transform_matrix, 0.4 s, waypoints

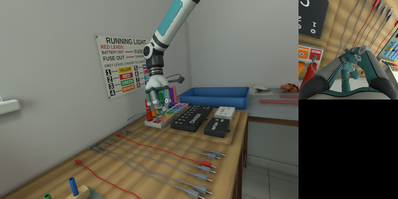R 612 30 124, -18 26 -95, 51 85 14, 18, tips 0 29 99, 11 -2 143, 6 -9 116, -5 -10 116, -11 -2 142. Base. Camera 308 489 319, 59 -77 -24, -80 -58 -13
matrix: -0.844 0.507 -0.178 0.612 0.455 0.850 0.265 0.030 0.285 0.143 -0.948 0.124; gripper: 0.018; thumb: 0.000 0.029 0.099; index: 0.011 -0.002 0.143; middle: 0.006 -0.009 0.116; ring: -0.005 -0.010 0.116; little: -0.011 -0.002 0.142
base: 0.000 0.000 0.000

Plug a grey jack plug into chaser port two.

matrix: -0.981 0.186 0.045 0.629 0.186 0.864 0.468 -0.043 0.048 0.468 -0.883 0.120; gripper: 0.019; thumb: 0.000 0.028 0.100; index: -0.001 0.000 0.135; middle: -0.005 -0.011 0.106; ring: 0.006 -0.011 0.105; little: 0.002 -0.001 0.135
